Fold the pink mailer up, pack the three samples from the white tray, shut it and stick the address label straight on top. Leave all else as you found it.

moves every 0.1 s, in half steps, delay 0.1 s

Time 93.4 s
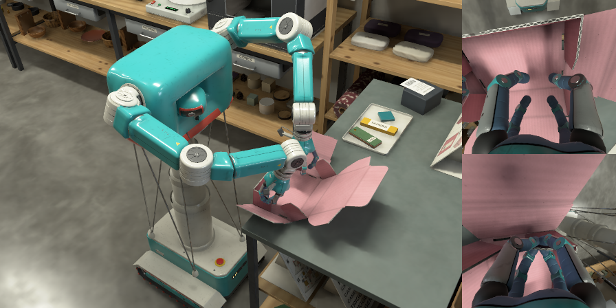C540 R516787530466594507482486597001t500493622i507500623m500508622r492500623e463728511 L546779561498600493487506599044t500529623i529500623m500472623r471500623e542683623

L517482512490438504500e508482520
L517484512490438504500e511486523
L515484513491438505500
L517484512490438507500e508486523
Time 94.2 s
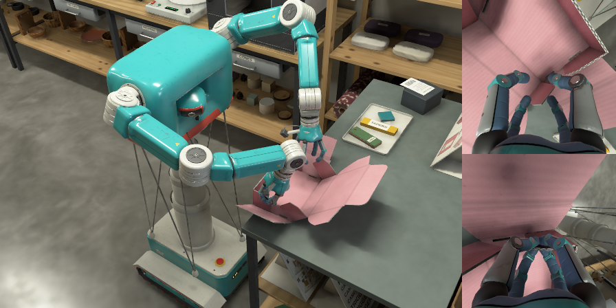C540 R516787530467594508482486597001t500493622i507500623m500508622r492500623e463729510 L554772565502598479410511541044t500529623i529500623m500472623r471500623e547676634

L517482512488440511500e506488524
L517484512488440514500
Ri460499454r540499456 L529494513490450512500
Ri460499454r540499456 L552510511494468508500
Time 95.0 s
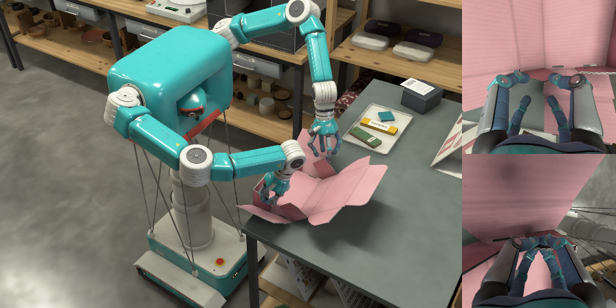C540 R516787530467594508482486597001t500493622i507500623m500508622r492500623e463729510 L566772569504596472401500487044t500529623i529500623m500472623r471500623e551678641

Ri460499454r540498456
Ri460499454r540498456
Ri460498454r540498456 L500506497t500495500i495500500m500505500r505500500
Ri460498455r540498457 L502520493501500501500
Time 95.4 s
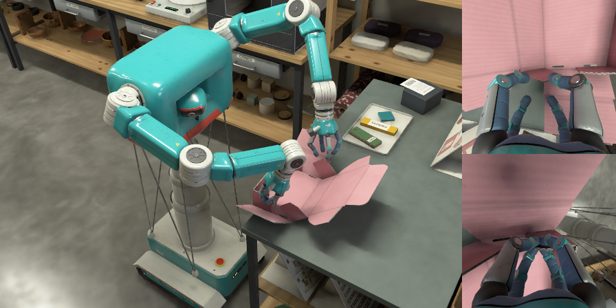C540 R516787530467594508482486597001t500493622i507500623m500508622r492500623e463729510 L566772569504596471401500486044t500529623i529500623m500472623r471500623e551678641

Ri460498455r540498457 L500532492501498501500t500499500i499500500m500501500r501500500
Ri460498455r540498457 L500534489501498501500t500492497i488500496m500512496r512500496
Ri460498455r540498457 L500534489t500499500i499500500m500501500r501500500
Ri460498455r540498457 L500534489501498501500t500493498i491500497m500510497r510500497
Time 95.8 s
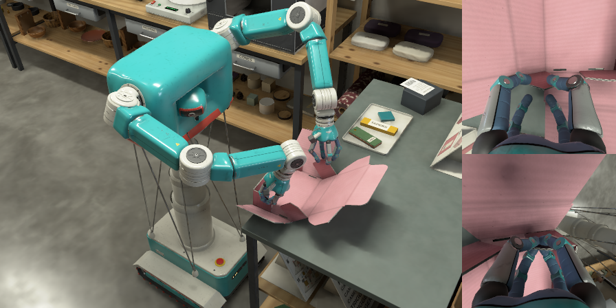C540 R516787530467594508482486597001t500493622i507500623m500508622r492500623e463729510 L567779566503596472401499485030t500522622i521500622m500479622r479500622e552685637

Ri460498455r540498457 L500526492t500502502i504500502m500496502r496500502
Ri460498455m500462457r540498457 Lt500502501
Ri460498454r540498457
Ri460498454r540498457
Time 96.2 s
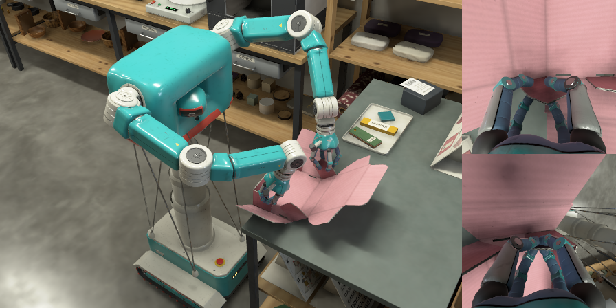C540 R516787530467594508482486597001t500493622i507500623m500508622r492500623e463729510 L567784565503596473401499485030t500522623i522500623m500479623r479500623e552688635

Ri460498454r540498457 Lm500499500r499500500
Ri460498454r540498457
Ri460498454r540498457
Ri460498454r540498457 L497496503
Ri460498454r540498457
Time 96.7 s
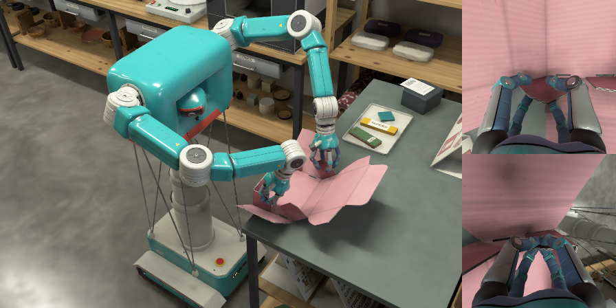C540 R516787530467594508482486597001t500493622i507500623m500508622r492500623e463729510 L567784565503596473401499485034t500523623i524500623m500476623r476500623e552688635

Ri460498454r540498457
Ri460498454r540498457
Ri460498454r540498457
Ri460498454r540498457 Lt500496500i495500500m500504500r504500500
Ri460498454r540498457 Lt500495500m500505500r505500500
Ri460498454r540498457 Lt500495500i494500500m500505500r505500500
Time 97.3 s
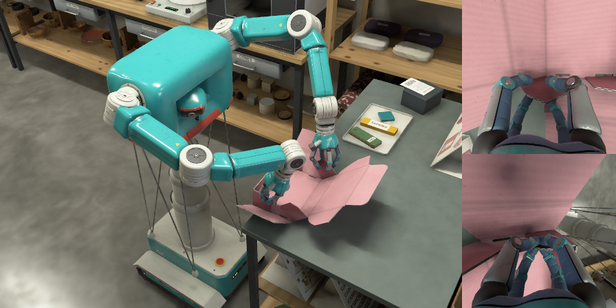C540 R516787530467594508482486597001t500493622i507500623m500508622r492500623e463729510 L567783565503596473401499485028t500520623i521500623m500479623r478500623e552688635

Ri460498454m500463457r540498457 Lt500495500i494500500m500505500r505500500
Ri460498454r540498457 Lt500495500i494500500m500505500r505500500
Ri460498454r540498457 Lt500495500i494500500m500505500r506500500
Ri460498454r540498457 Lt500495500i494500500m500506500r506500500
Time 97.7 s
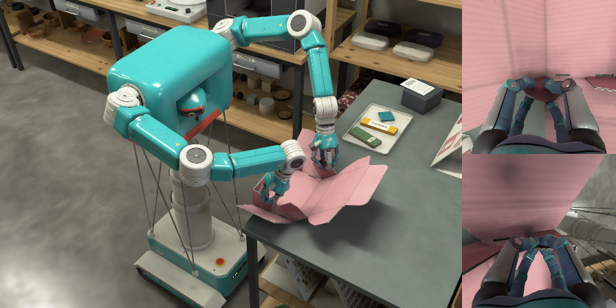C540 R516787530467594508482486597001t500493622i507500623m500508622r492500623e463729510 L567783565503596473401499485018t500515623i515500624m500484623r483500623e552688635

Ri460498454r540498458 Lt500495500i494500500m500506500r506500500
Ri460498454r540497458 Lt500495500i494500499m500506499r506500499
Ri460498454m500463458r540497458 Lt500495500i493500499m500506499r506500499
Ri460498454r540497458 Lt500495500i498500499r501500499
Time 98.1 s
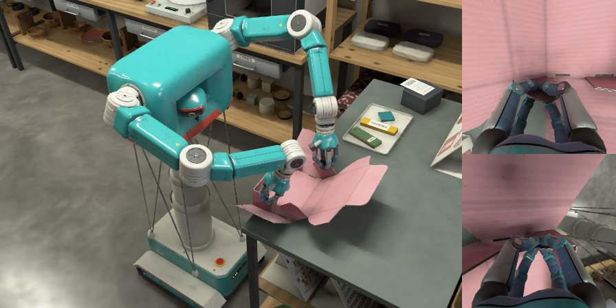C540 R516787530467594508482486597001t500493622i507500623m500508622r492500623e463729510 L567783565503596473401499485007t500510623i510500624m500489624r489500624e552688635

Ri460498454r540497458 Lt500488492i481500487m500518488r519500488
Ri460498454r540497458 Lt500477481i466500470m500533471r534500471
Ri460498454r540497458 Lt500470470i459500453m500540454r541500455
Ri460498454r540497458 Lt500471473i460500456m500539457r540500457
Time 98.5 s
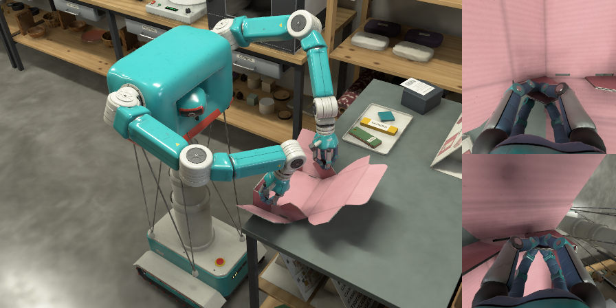C540 R516787530467594508482486597001t500493622i507500623m500508622r492500623e463729510 L567784565503596473401499485001t500506622i507500622m500492622r491500622e552688635

Ri460498454r540497458 Lt500472474
Ri460498454r540497458
Ri460498454r540497458
Ri459497454r540497458
Ri459497454r540497458 L497494500497500497500
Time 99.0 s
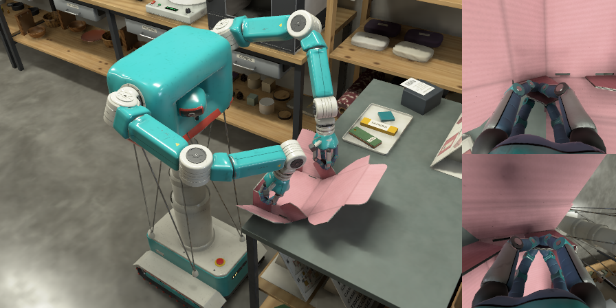C540 R516787530467594507481486597001t500493622i507500623m500508622r492500623e463729510 L567784565503596474401499485000t500506622i507500622m500492622r491500622e552688635

Ri459497454r540497458 L490494504493498484500
Ri459497453r540497458 L483494508489496471500e450438462
Ri459497453r540497458 L480494508488496473500e439442450
Ri459497453r540497458 L486494508491496481500e443460455
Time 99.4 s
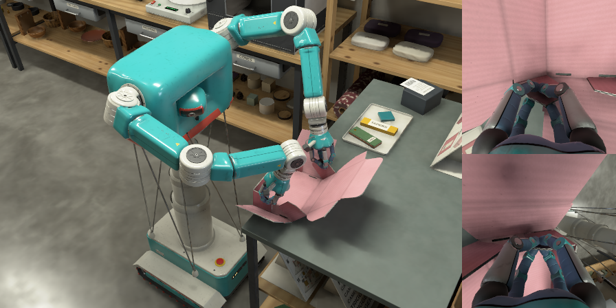C540 R515787530467594507481486597001t500493622i507500623m500508622r492500623e463728510 L564784566519593468403514483000t500506621i507500622m500492622r491500622e543678628

Ri459497453r540497458 L491496508493496487500e457476466
Ri459497453r540497458 L491498508495496489500e479488484
Ri459497453r540497458 L489498505495496486500e501498501
Rt500529474i459497453r540497458 L484500507491496479500e539522529
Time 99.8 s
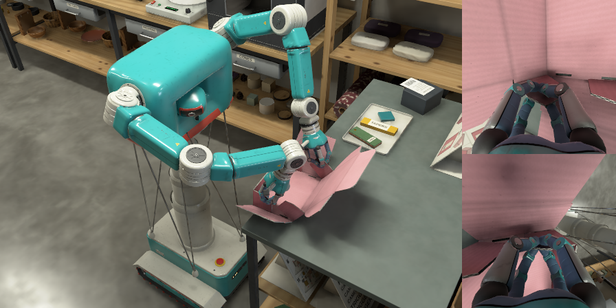C540 R516787530467594507481486597001t500493622i507500623m500507622r492500623e463728510 L562784568529589466405524480000t500506621i507500622m500492622r492500622e538675623

Ri459497453r540497458 L479504507485496470500e579562560
Ri459497453r540497458 L476504506482494464500e589594567
Ri459497453m500463459r540497458 L477504508481492463500e572616553
Ri459497453r540497458 L476506506481492463500e551626537
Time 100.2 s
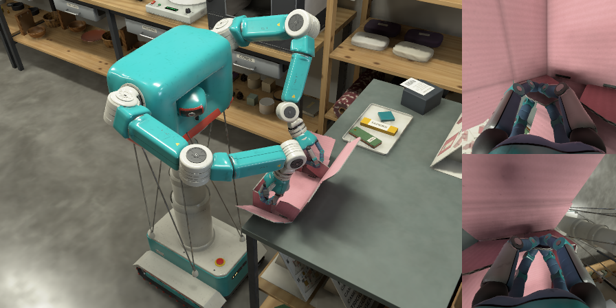C540 R516787530466594507481486597001t500493622i507500623m500507622r492500623e463729510 L559785569552575459415544472000t500506621i507500622m500492622r492500622e553692635

Ri459497453r540497458e506498506 L477506508481492463500e529622519
Ri459497453r540497458 L483504508486494474500e512584510
Ri459497453r540497458
Ri459497453r540497458 L494496500499500496500
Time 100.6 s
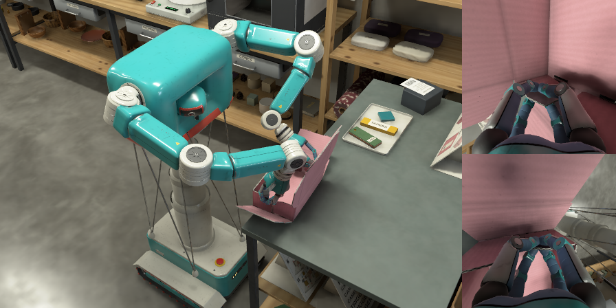C540 R516787530467594507481486597001t500493622i507500623m500507622r492500623e463728510 L557786570566561456425555464000t500506621i507500622m500492622r492500622e557710638

R497500503i459497453r540497458
Ri459497453r540497458
Ri459497452r540497458
Ri459497452r540497458 Lt500473476r539499458 B506500500
Ri459497452r540497458 B520500500
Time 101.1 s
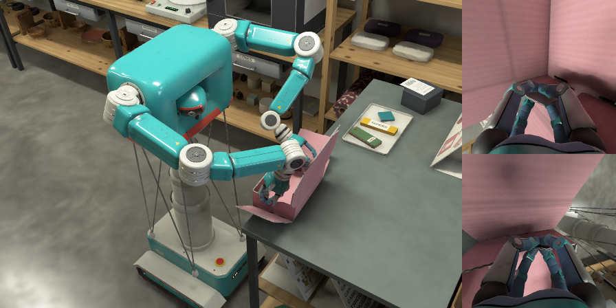C540 R515787530467594507481486597001t500493622i507500623m500507622r492500623e463728510 L557786570567560456426556464000t500506621i507500622m500492622r492500622e557710637

Ri459497452r540496458 B534500500
Ri459497452r540496458 L504502496 B542500500
Ri459497452r540496458 B543500500
Ri459497452r540496458 B536500500
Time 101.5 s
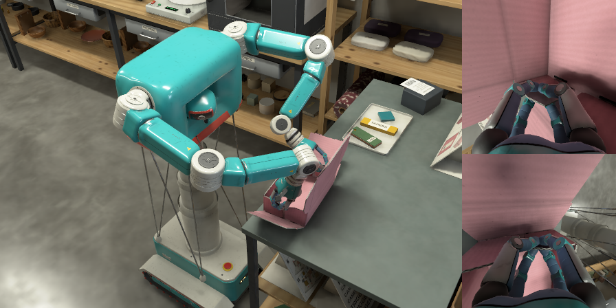C540 R528787520467594508481486597001t500493622i507500623m500507622r492500623e477728500 L569787561567560456426556464000t500506621i507500622m500492622r492500622e571710627

Ri459497452r540496458 B523500500
Ri459497452m500464460r540496459
Ri459497452r540496459
Ri459497452r540496459
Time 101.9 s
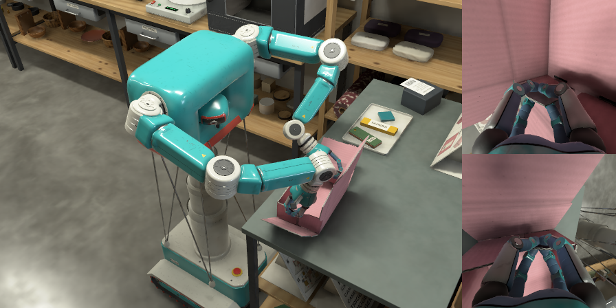C540 R535787516467594508481485597001t500493622i507500623m500507622r492500623e482728496 L576787556567560456426556464000t500506621i507500622m500492622r492500622e576710624

Ri459497452r540496459
Ri459497452r540496459
Ri459497452r540496459
Ri459497452r540496459
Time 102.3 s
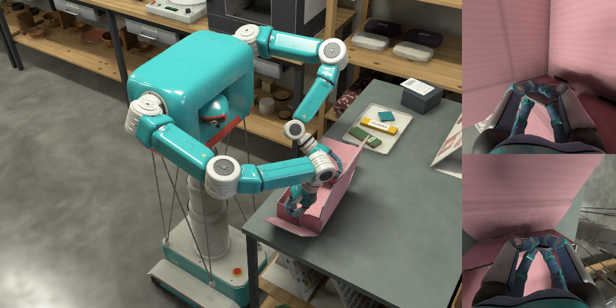C540 R535787516467594508481486597001t500493622i507500623m500507622r492500623e482728496 L576787556567560456426556464000t500506621i507500622m500492622r492500622e576710623

Ri459497452r540496459
Ri459497452r540496459 Li461499457m500539456r539499458
Ri459497452r540496459
R499496501500500500500i459497452r540496459 L494500503496500493500e500518500
Ri459497452r540496459 L490506504489500483500e500550503
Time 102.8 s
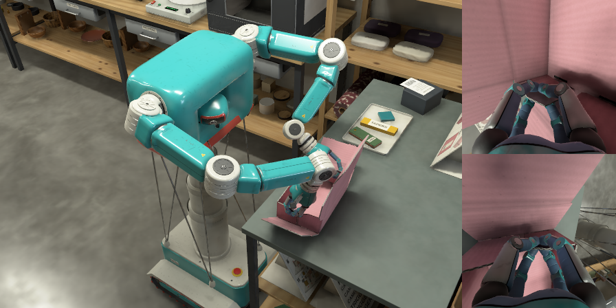C540 R534787516467594508481486597001t500493622i507500623m500507622r492500623e482728496 L576786556567560456426557463000t500506621i507500622m500492622r492500622e576711624

Ri459497452r540496459 L487512507488502481500e500564508
Ri459497452r540496459 L489514505490502487500e498552507
Ri459497452r540496459 L494512503496500493500e497534503
Ri459497452m500464461r540496459 L494514503
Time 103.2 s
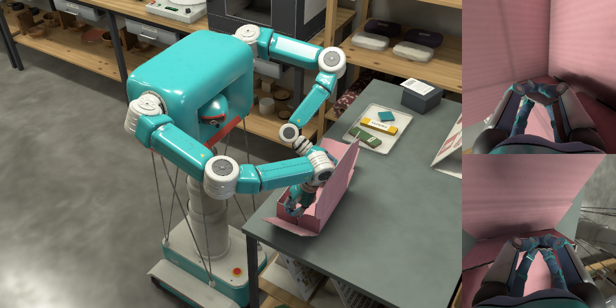C540 R534787516468594508481485597001t500493622i507500623m500507622r492500623e481728496 L574788557572550452431561460000t500506621i507500622m500492622r492500622e576719625

Ri459497451r540496459
Ri459497451r540496459 Li461499457r539499458
Ri459497451r540496459 Li461499457r539499458
Rt500517489i473498480m500478483r524498483 Li461499457r539499458
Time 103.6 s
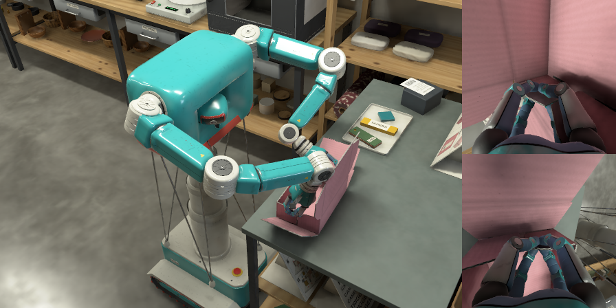C540 R534787516468594508481485597001t500493622i507500623m500507622r492500623e481728496 L574788557572552453431560460000t500506621i507500622m500492622r492500622e577720626

Rt500500501i499500500m500499500r501500500 Li461499457r539499458
Rt500499500i501500500m500502500r499500500 Li461499457r539499458
Rt500498499i502500499m500503500r497500500 Li461499457r539499458
Rt500497499i503500499m500503499r496500499 Li461499457r539499458
Rt500492500i509500499m500508500r491500500 Li461499456m500539455r539499458
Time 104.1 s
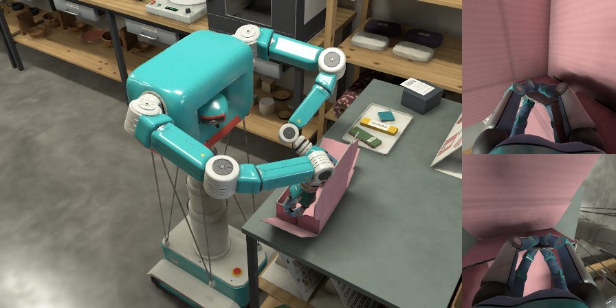C540 R534787516467594508481485597006t500490622i510500624m500510622r490500623e482728496 L574788557572551453431560460000t500506621i507500622m500492622r492500622e576720626

Rt500487500i512500499m500511500r488500500 Li461499457r539499458
Rt500491501m500509501 Li461499457r539499458
Ri505500501r495500501 Li461499457r539499458
Ri501500501r499500501 Li461499457r539498458
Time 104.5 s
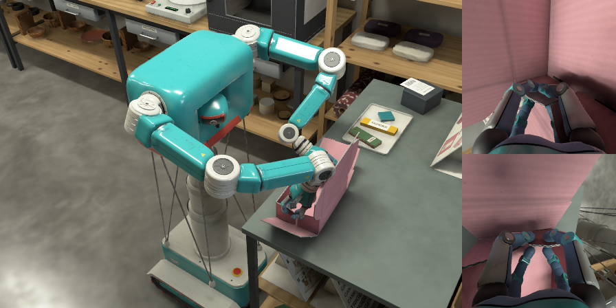C540 R534787516467594508481486597025t500480623i520500622m500519622r480500623e482728496 L574788557572551453431560461000t500506621i507500622m500492622r492500622e576720626

Rr501500500 Li461499457r539498458
Li461498457r539498458
Li461498457r539498458
Li461498457r539498458
Li461498457r539498458
R497484500 Li461498457r539498458
R494460500 Li461498457r539498458
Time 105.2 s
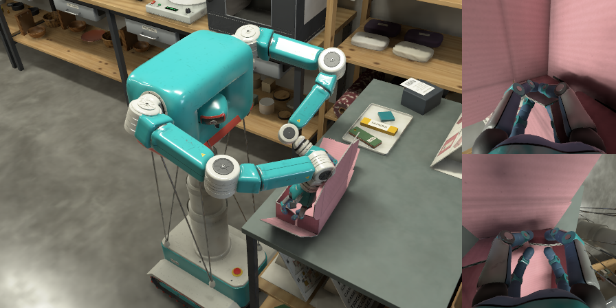C540 R534787516467594508481486597028t500479623i521500623m500521623r479500623e482728496 L574788557572551453431560461000t500506621i507500622m500492622r492500622e576720626

R493442498e496458484 Li461498457r539498458
R493438498e496446484 Li461498457r539498458
R494452500e499456490 Li461498457r539498458
R496478501 Li461498457r539498458
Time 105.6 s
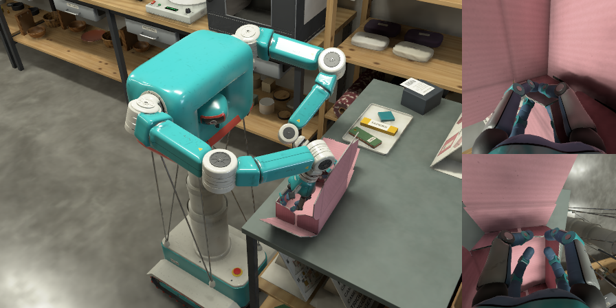C540 R533775516467594507481486597028t500479623i521500623m500521623r479500623e481718493 L574788557572551452431560461000t500506621i507500622m500492622r492500622e576720626

R497494500 Li461498457r539498458
Li461498457r539498458
Lt500474477i461498457r539498458
R491490481506502489500t500492500i508500500m500509500r491500500 Li461498457r539498458
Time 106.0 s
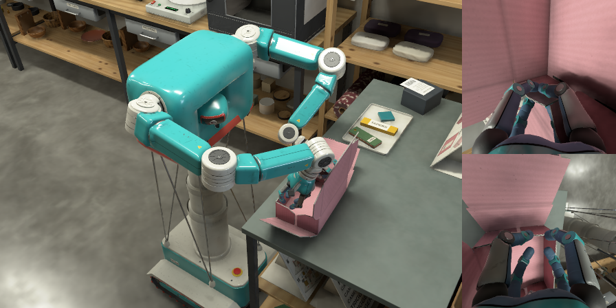C540 R533774515467594508481485597028t500479623i521500623m500521623r479500623e481718493 L574788557572551452431560461000t500506621i507500622m500492622r492500622e576720626

R470474446518504466500t500485500i516500500m500516500r484500500 Li461498457r539498458
R452462418527506450500t500486500 Li461498457r539498458
R450458412528506446500 Li461498457r539498458
R454466417531506448500 L498510504496500493500i461498457r539498458
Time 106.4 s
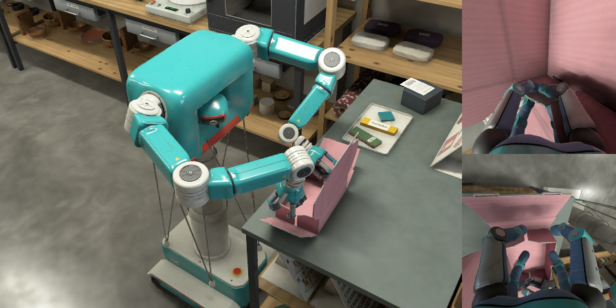C540 R527768503494597521479478595055t500465623i534500623m500534623r466500623e464717479 L574788557572551453431561461000t500506621i507500622m500492622r492500622e576720626

R460480420537506451500 Li461498457r539498458
R465502423541506456500 Li461498457m500539454r539498458
R474522426548504460500 Li461498457r539498458
R480538436548502466500e452556504 Li461498457r539498458
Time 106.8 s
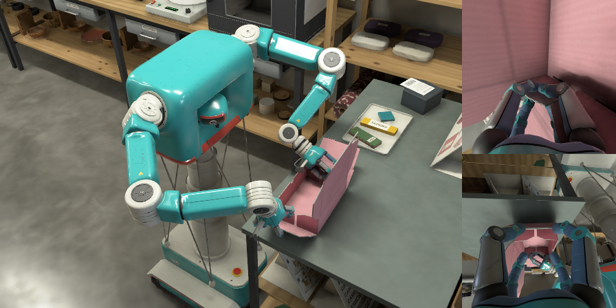C540 R519766486528584546473461588059t500463623i537500623m500536623r464500623e435723469 L574788557572551452431561461000t500506621i507500622m500492622r492500622e576720626

R488548450540500473500 Li461498457r539498458
R498550474527500482500 Li461498457r539498458
R507552504513500490500 Li461498457r539498458
R518542527 Li461498457r539498458
